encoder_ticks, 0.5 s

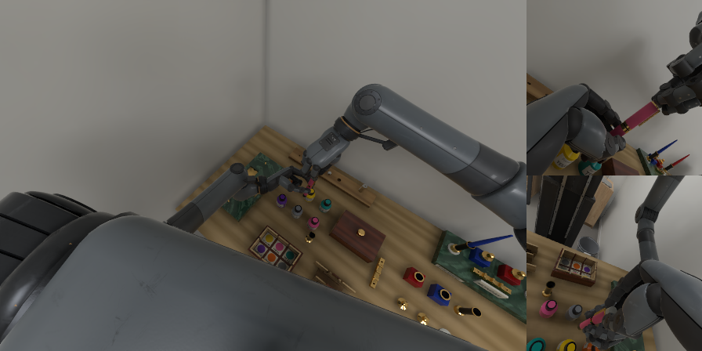R joints 56 44 -58 106 105 -82 -72, 438 -19 233, 2 0 -100, -75 67 -1, 10, tips 17 31 124, 24 56 125, 6 58 125, -13 40 67. L joints -7 18 -20 96 112 -44 -10, 440 -12 143, -17 -99 -1, -99 17 -1, 8, tips 17 -34 123, 25 -59 125, 6 -59 124, -14 -42 56. Torso joints 791. Base. Head 20 60. Camera 113 23 729, 47 17 -87, 34 -94 0
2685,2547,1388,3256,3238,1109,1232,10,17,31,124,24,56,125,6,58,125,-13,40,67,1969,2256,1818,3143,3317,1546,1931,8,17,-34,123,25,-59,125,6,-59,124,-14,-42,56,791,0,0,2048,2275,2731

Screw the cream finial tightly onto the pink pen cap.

2573,2679,1395,3459,2983,1380,1757,0,18,44,121,24,51,123,6,50,122,-13,40,63,1969,2256,1818,3143,3318,1546,1931,0,20,-55,115,24,-45,120,6,-51,121,-13,-42,57,791,0,0,2048,2274,2730
